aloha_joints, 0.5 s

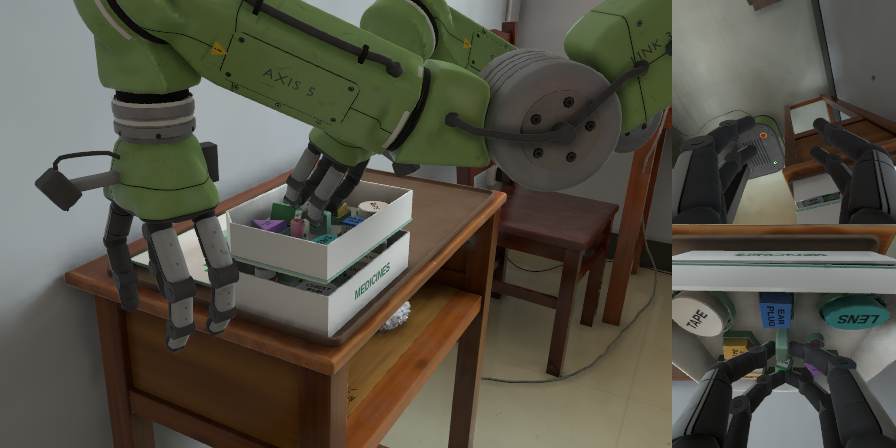R joints -51 0 20 96 118 121 91, 438 99 115, 46 0 -89, -3 100 -1, 7, tips 19 -13 146, 18 10 145, -18 5 145, -18 -4 144. L joints 34 -22 64 72 118 150 -115, 390 402 129, 0 0 -100, 94 -34 0, 64, tips 18 40 147, 18 -40 147, -18 -40 146, -18 40 146. Torso joints 698. Base. Camera 30 767 405, 45 -81 -37, -87 -49 2
[0.586, -0.389, 1.122, 1.250, 2.063, 2.622, -2.010, 0.51, 0.018, 0.040, 0.147, 0.018, -0.040, 0.147, -0.018, -0.040, 0.146, -0.018, 0.040, 0.146, -0.884, 0.003, 0.349, 1.682, 2.053, 2.111, 1.591, 0.06, 0.019, -0.013, 0.146, 0.018, 0.010, 0.145, -0.018, 0.005, 0.145, -0.018, -0.004, 0.144, 0.698, 0.000, 0.000, 0.000]

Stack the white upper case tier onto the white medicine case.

[0.586, -0.389, 1.122, 1.250, 2.063, 2.621, -2.010, 0.51, 0.018, 0.040, 0.147, 0.018, -0.040, 0.147, -0.018, -0.040, 0.146, -0.018, 0.040, 0.146, -0.893, -0.009, 0.316, 1.683, 2.082, 2.032, 1.639, 0.00, 0.019, 0.017, 0.128, 0.019, -0.031, 0.116, -0.018, -0.032, 0.115, -0.018, 0.032, 0.116, 0.698, 0.000, 0.000, 0.000]
